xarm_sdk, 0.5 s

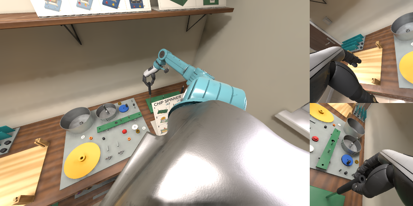R 383 -596 252, 0 0 -100, 86 51 0, 10, tips 15 34 124, 24 59 126, 6 59 125. L 467 152 345, 0 0 -100, -100 0 0, 96, tips 15 12 123, 21 -106 124, 4 -106 125. Base. Head -62 47. Camera 58 -70 714, 32 -60 -73, -88 -47 0
right.set_servo_cartesian([382.6, -595.8, 252.4, -179.9, 0.0, 120.4])
right.set_gripper_position(90)
right.move_thumb(15.4, 34.2, 124.2)
right.move_index(24.3, 59.2, 125.7)
right.move_middle(6.2, 59.4, 125.3)
left.set_servo_cartesian([466.7, 152.3, 345.2, 180.0, 0.0, -90.0])
left.set_gripper_position(850)
left.move_thumb(15.2, 12.0, 123.1)
left.move_index(21.2, -105.7, 124.2)
left.move_middle(4.1, -106.2, 125.3)
base.move(0.0, 0.0, 0.0)
head.move(-61.9, 47.3)

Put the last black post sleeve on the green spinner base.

right.set_servo_cartesian([380.8, -597.7, 188.5, -179.9, 0.0, 120.4])
right.set_gripper_position(0)
right.move_thumb(15.8, 49.2, 119.2)
right.move_index(22.6, 49.5, 122.9)
right.move_middle(6.0, 52.5, 122.5)
base.move(0.0, -0.1, 0.0)
